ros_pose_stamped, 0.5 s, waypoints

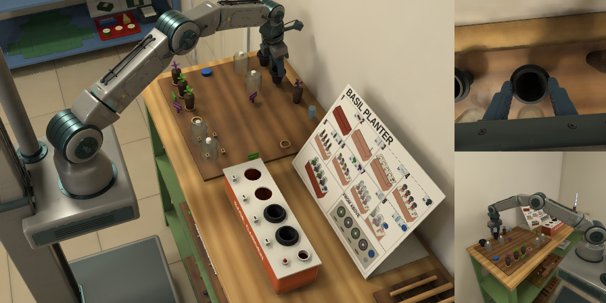R 747 238 81, 17 0 -99, 1 -100 0, 47. Base. Camera 112 -1039 1174, 23 65 -73, 94 -35 -1
pose: {position: {x: 0.7470, y: 0.2378, z: 0.0814}, orientation: {x: -0.996, y: -0.005, z: -0.085, w: 0.000}}
gripper: {position: 0.0467}
base: {forward: 0.0000, left: 0.0000, turn_left: 0.000}

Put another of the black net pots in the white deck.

pose: {position: {x: 0.7073, y: 0.1631, z: 0.1547}, orientation: {x: -0.996, y: -0.005, z: -0.084, w: 0.000}}
gripper: {position: 0.0419}
